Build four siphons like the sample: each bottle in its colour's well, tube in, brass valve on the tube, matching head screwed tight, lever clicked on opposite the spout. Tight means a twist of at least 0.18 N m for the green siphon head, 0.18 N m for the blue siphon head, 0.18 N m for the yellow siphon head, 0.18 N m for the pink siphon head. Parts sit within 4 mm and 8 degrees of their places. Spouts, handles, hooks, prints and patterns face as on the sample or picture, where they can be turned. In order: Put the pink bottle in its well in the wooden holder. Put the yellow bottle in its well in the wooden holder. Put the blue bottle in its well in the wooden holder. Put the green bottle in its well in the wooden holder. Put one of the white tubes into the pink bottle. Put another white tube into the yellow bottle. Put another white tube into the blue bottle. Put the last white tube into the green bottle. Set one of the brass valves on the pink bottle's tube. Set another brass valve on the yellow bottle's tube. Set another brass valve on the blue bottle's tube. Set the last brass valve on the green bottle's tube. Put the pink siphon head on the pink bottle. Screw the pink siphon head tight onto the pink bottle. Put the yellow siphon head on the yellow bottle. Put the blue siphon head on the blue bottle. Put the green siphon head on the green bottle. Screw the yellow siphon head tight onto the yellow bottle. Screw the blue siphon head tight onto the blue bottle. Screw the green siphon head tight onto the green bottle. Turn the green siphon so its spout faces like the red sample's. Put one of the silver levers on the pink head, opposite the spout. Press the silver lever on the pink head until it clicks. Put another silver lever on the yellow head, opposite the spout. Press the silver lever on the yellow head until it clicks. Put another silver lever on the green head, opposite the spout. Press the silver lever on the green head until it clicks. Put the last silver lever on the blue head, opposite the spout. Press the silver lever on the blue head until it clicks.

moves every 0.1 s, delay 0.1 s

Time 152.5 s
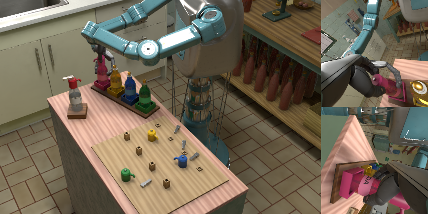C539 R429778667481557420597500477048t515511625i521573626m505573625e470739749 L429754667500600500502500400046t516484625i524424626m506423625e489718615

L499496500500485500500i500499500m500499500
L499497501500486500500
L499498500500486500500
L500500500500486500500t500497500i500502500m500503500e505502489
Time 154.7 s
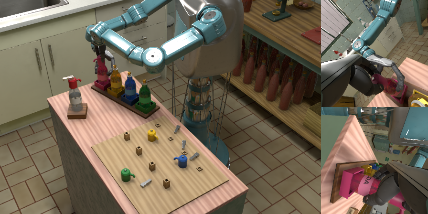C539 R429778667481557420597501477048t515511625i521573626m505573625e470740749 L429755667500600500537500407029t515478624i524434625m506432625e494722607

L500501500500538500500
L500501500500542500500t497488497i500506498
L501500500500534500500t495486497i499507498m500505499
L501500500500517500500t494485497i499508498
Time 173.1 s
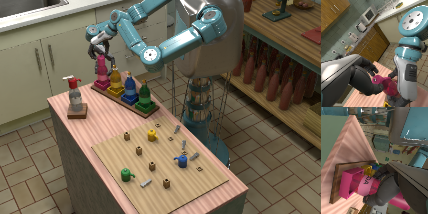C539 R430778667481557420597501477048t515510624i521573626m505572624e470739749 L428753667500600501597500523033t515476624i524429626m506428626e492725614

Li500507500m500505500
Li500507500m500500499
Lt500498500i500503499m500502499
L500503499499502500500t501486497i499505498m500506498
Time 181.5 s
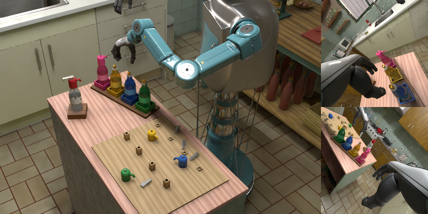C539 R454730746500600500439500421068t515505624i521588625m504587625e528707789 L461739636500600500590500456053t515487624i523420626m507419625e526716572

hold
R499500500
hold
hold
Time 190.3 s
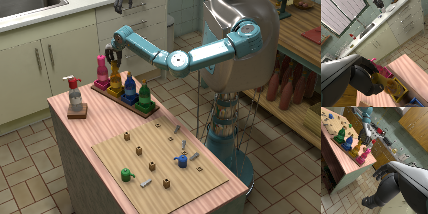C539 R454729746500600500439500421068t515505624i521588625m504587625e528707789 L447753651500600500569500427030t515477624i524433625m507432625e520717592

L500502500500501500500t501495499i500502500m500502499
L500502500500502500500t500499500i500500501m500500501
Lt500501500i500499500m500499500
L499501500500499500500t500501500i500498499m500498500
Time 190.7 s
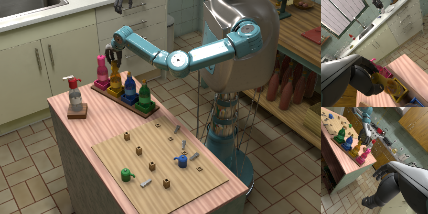C539 R454729746500600500439500421068t515505624i521588625m504587625e528707789 L447753651500600500567500426032t516478624i524432626m507431626e520717592

Lt500502500m500497500
L500498500t500502500i500497500m500497500
L500486500t500507500i500491501m500492500
L501473499t500505500e495484497
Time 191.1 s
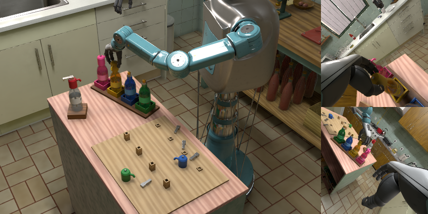C539 R454729746500600500439500421068t515505624i521588625m504587625e528707789 L446753651500600500568500427037t515481624i524429625m507428625e520718592

L505469493499502500500
L510473484500504499500
L518484471500505499500
L524496461500506500500
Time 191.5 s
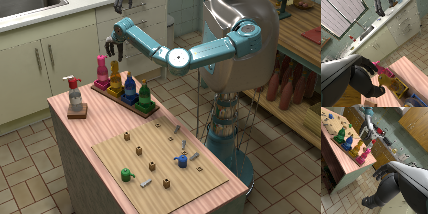C539 R454729746500600500439500421068t515505624i521588625m504587625e528708789 L449741646500600500565500424048t515485624i524422626m507422625e519712588

L528507456500507500500
L529513455500508500500
L529515455500508499500
L528515456500507499500
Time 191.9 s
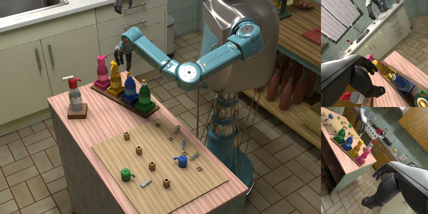C539 R454729746500600500439500421068t515505624i521588625m504587625e528708789 L460743630499600500558500419048t515485624i524422626m507422625e528717571

L528515456500507499500e531508465
L529515456500507499500e533505467
L529515455500507499500
L528515456500507500500
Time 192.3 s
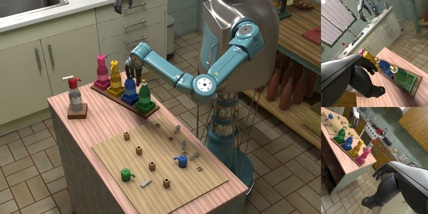C539 R454729746500600500439499421068t515505624i521588625m504587625e528708789 L473750608500600500549500413048t515485624i524422626m507422625e541721556

L528515456500507500500
L528514456500507499500
L528514456500507499500
L528515456500507500500
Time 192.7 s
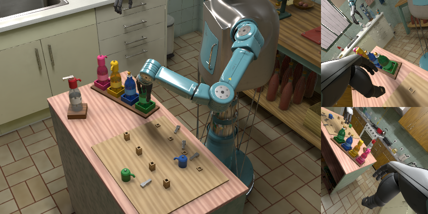C539 R454729746500600500439500421068t515505624i521588625m504587625e528708789 L485756589500600500539500408048t515485624i524422626m507422625e556723545

L528515456499507500500
L528514456499507499500
L528514456500507499500
L528514456500507500500
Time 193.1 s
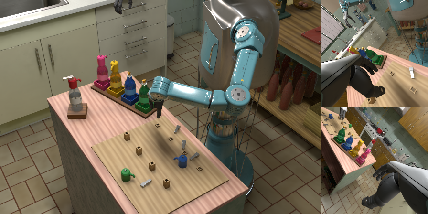C539 R454729746500600500439500421068t515505624i521588625m504587625e528708789 L497762570499600500529500404048t515485624i524422626m507422625e569721538

L528515456499507500500
L528515456499507500500e518490493
L528515456500507499500e515491495
L528515456500507499500
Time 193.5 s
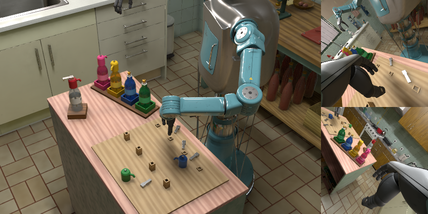C539 R454729746500600500439500421068t515505624i521588625m504587625e528708789 L509769551499600500519500402048t515485624i524422626m507422625e579718535

L527516457500507500500
L526518459499507500500
L519520469499506500500
L512521481499505500500
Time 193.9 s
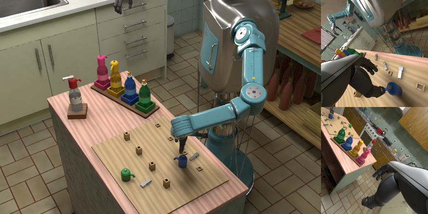C539 R454729746500600500439500421068t515505624i521588625m504587625e528708789 L521776533499600500509500400048t515485624i524422626m507422625e583717534

L506514492
hold
hold
hold
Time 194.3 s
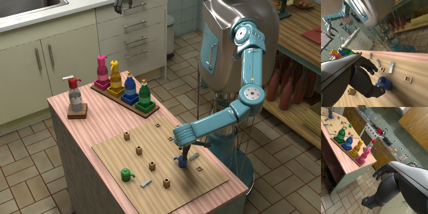C539 R454729746500600500439500421068t515505624i521588625m504587625e528708789 L523781530499600500506500400048t515485624i524422626m507422625e582718535

L499508499500500499500
L498515499
L499519500
L500518500t500496500i500504500m500503500
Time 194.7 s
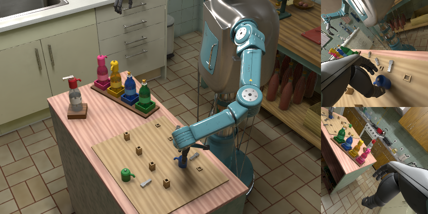C539 R454729746500600500439500421068t515505624i521588625m504587625e528708789 L522785529500600500506500400048t515485624i524422626m507422625e581720536

L500512500t500494500i500506500m500505500
L500505500t500494500i500506500m500505500
Lt500495500i500506500m500505500
Lt500496500i500506500m500505500
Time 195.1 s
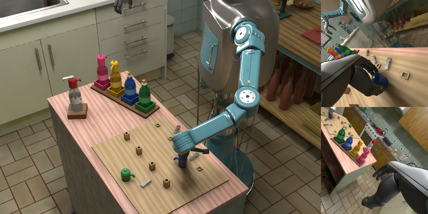C539 R454729746500600500439500421068t515505624i521588625m504587625e528708789 L523789529500600500506500400037t516479624i524428626m507426625e579723537

L500500500t500496500i500507500m500505500
Lt500501500i500501500m500505500
Lm500505500
Li499500499m500505500
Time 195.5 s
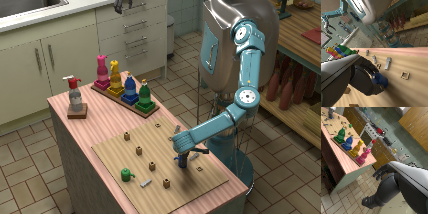C539 R454729746500600500439500421068t515505624i521588625m504587625e528708789 L523789529500600500506500400032t515479625i525431626m507432626e579723537

Lt500494499i499506499m500501499
L500499500t500489499i499507499m499501499
L500490501500498500500t500492499i500505499m500500499
L499479502500495500500t501492499m500502499
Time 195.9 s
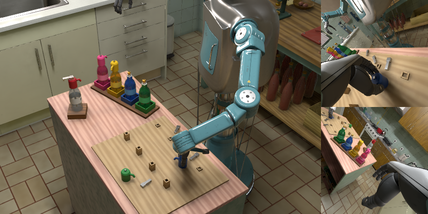C539 R454729746500600500439500421068t515505624i521588625m504587625e528708789 L523788530500600500506500400030t515478625i524433626m506433625e579723537

L496467507500490500500i499505499
L492458514500485500500
L486458524500482500500t501492498i499506499
L482464533501481500500t501491498e516479495
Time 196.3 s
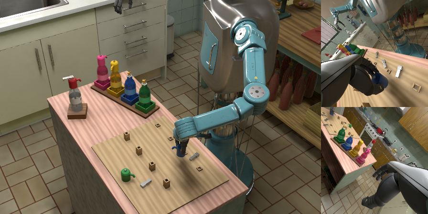C539 R454729746500600500439500421068t515505624i521588625m504587625e528708789 L520773534500600499523499403030t515478625i524433626m507433625e586716534

L478472540501481500500t501490498i499507498m500503499e508483496
L475479544501481500500e502491498
L474484547501480501500e498500500
L473485547500480501500e493504501
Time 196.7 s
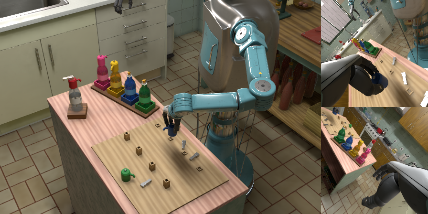C539 R454729746500600500439500421068t515505624i521588625m504587625e528708789 L511762551501600500549499413030t515478624i524433626m507433625e590709532

L474486547500480500500
L473486547501480500500
L473486547501481501500
L474485547501481501500
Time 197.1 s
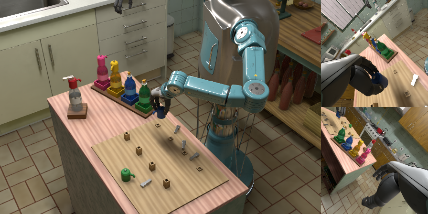C539 R454729746500600500439500421068t515505624i521588625m504587625e528708789 L499756572501600500572499431030t515478624i524433626m507433625e584712533

L474485547501480500500
L474486547500480500500
L474486547500480500500
L474486547501480500500
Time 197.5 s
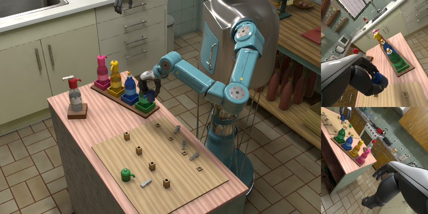C539 R454729746500600500439500421068t515505624i521588625m504587625e528708789 L488750592501600499589499454030t515478624i524433626m507433625e568719538

L474486546501480501500
L474486546500480501500
L474485547500480500500
L474486547500481500500
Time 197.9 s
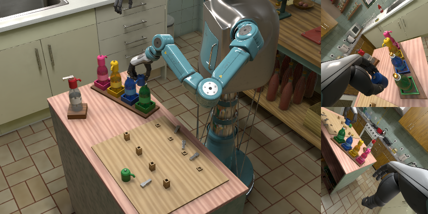C539 R454729745500600500439500421068t515505624i521588625m504587625e528708789 L477744612500600500598500482030t515478624i524433626m507433625e546723552

L474488547500481500500
L476492544500482501500
L482500534500486501500
L489507522500490501500t502490498
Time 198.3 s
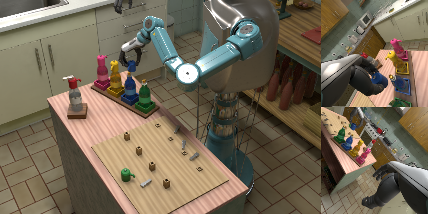C539 R454729746500600500439500421068t515505624i521588625m504587625e528708789 L467740631500600500600500509030t515478624i524433626m507433625e527721573

L495507510500494500500
L498503503
hold
L500500500
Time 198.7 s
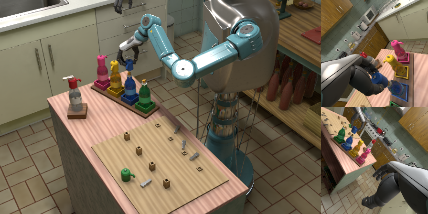C539 R454729746500600500439500421068t515505624i521588625m504587625e528708789 L465742635500600500599500517030t515478624i524433626m507433625e524721581

L500501500
L500508500e502501497
L499516500
L499518500
L500516500
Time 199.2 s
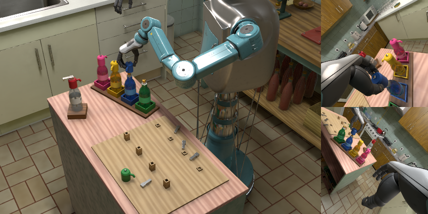C539 R454729746500600500439500421068t515505624i521588625m504587625e528707789 L464746635500600500599500517030t515478624i524433626m507433625e525722580

L500513500
L500510500
L500509500
L500508500
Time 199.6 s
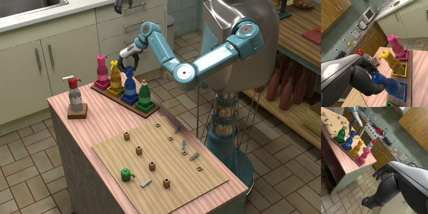C539 R454729746500600500439500421068t515505624i521588625m504587625e528707789 L464752635500600500599500517030t515478624i524433626m507433625e526725580

L500505500
hold
hold
hold
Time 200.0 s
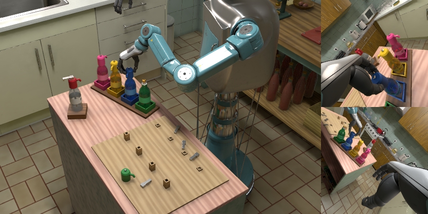C539 R454729746500600500439500421068t515505624i521588625m504587625e528707789 L464753635500600500599500517030t515478624i524433626m507433625e527726580

hold
L500500500500501500500t502491498
L500500500500502500500t501496500i500503500m500501500
L500500500500501500500t499500500i500499500m500499500
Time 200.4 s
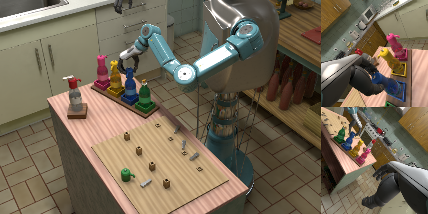C539 R454729746500600500439500421068t515505624i521588625m504587625e528707789 L464754635500600500599500516030t516478624i524433626m507433625e527726580

L500500500500499500500t500501500i500499500
Lt500501500i500498500m500498500
L500498500t500502500i500498500m500497500
L500487500t500504500i500496500m500496500
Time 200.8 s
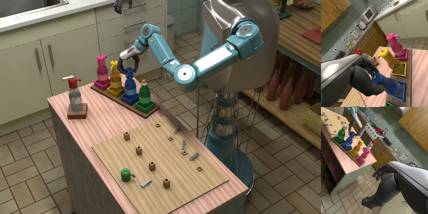C539 R454729746500600500439500421068t515505624i521588625m504587625e528707789 L464753635500600500599500516034t515480625i524431626m507431625e527726580

L500477499t500508500i500490500m500491500
L500478492500499500500t500506500i500492500m500492500
L501487481500498500500t500502500
L501498465500498500500
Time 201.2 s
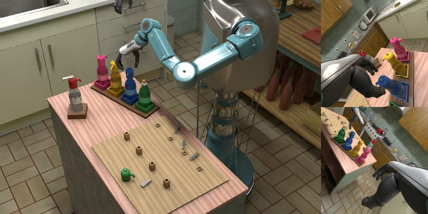C539 R454729746500600500439500421068t515505624i521588625m504587625e528707789 L464746633500600500599500517049t515487625i524422626m507422625e525723579

L501507453500497500500e519501466
L501512447500497500500
L501514446500497500500
L501515446500496500500
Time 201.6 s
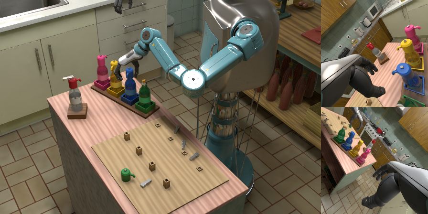C539 R454729746500600500439500421068t515505624i521588625m504587625e528707789 L465749613500600500598500521049t515486625i524421626m507421625e533723567

L501514446500496500500
L501514446500497500500
L501514446499497500500
L501515446499496500500e525497478
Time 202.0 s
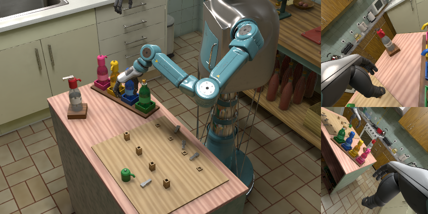C539 R454729746500600500439500421068t515505624i521588625m504587625e528707789 L465755590500600500597500526049t515486625i524421626m507421625e544725554

L501514447500496500500
L501515446500497500500
L501514446500497500500
L502515446500497500500
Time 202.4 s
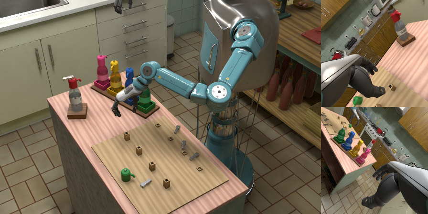C539 R454729746500600500439500421068t515505624i521588625m504587625e528708789 L465760570500600500595500530049t515486625i524421626m507421625e554724546

L501514446500496501500
L501514446499496500500
L501514447499497500500
L501514447500497501500
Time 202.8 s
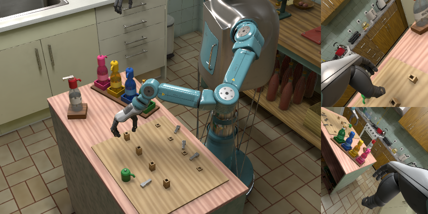C539 R454729746500600500439500421068t515505624i521588625m504587625e528708789 L465767543500600500593500536049t515486625i524421626m507421625e560723543

L501515447500496501500e500496499
L501517447499496500500
L501518450499497500500
L501521463500497500500
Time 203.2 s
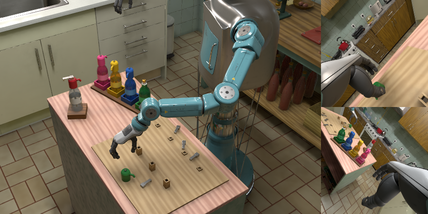C539 R454729746500600500439500421068t515505624i521588625m504587625e528707789 L466773523500600500592500540049t515486625i524421626m507421625e560722542

L501520476
L500513489499499500500
hold
hold
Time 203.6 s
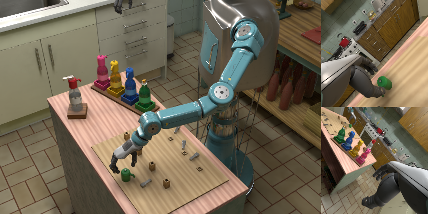C539 R454729746500600500439500421068t515505624i521588625m504587625e528707789 L466781512500600500591500542049t515486625i524421626m507421625e556723545

hold
L500508500
L500516500500499500500
L500519500
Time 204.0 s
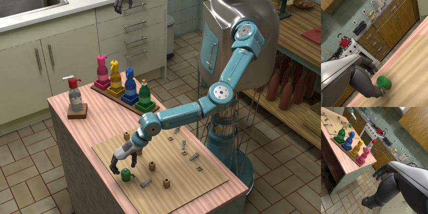C539 R454729746500600500439500421068t515505624i521588625m504587625e528707789 L466782512500600500591500542049t515486625i524421626m507421625e555724546

L500517500t500495500i500504500m500503500
L500511500t500493500i500506500m500505500
L500505500i500506500m500505500
Lt500495500i500507499m500505500
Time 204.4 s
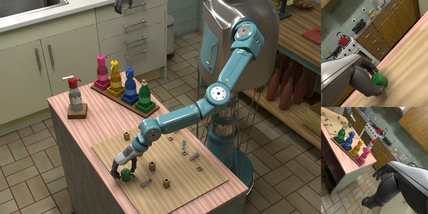C539 R454729746500600500439500421068t515505624i521588625m504587625e528707789 L466789511500600500590500543040t515481625i524426626m507425625e554726548

Lt500496500i500507500m500505500
Lt500496500i500506500m500505500
Lt500500499i500501500m500505500
Lt500498499i499503499m500501499
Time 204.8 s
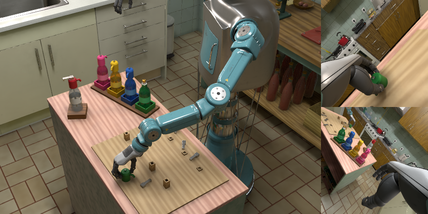C539 R454729746500600500439500421068t515505624i521588625m504587625e528707789 L466789512500600500590500543032t515478625i524432626m507430626e554726548

Lt500493499i499504499m499501499
Lt501489499i499505499m499502499
L500499501
L500491502m500504499
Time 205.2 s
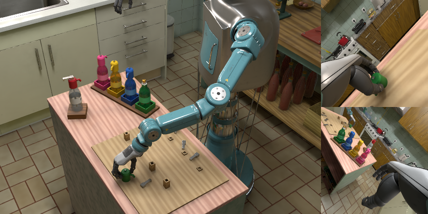C539 R454729746500600500439500421068t515505624i521588625m504587625e528707789 L466789511500600500590500543031t515477624i524432626m506431625e554726548

L501483506500501500500i499506499
L502477519500502501500
L505475533500503500500
L507476543500504500500t501491498
